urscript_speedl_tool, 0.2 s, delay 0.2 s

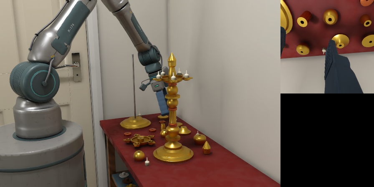R 108 391 1382, 30 95 -5, 19 -1 98, 73. Base. Camera 520, -1 22 97, 100 3 0

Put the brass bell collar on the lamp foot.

speedl(in_tool([-0.075, 0.130, 0.135, -0.26, 0.49, -0.88]), a=5)
rq_move(48)
set_base([0.000, 0.000, 0.00])
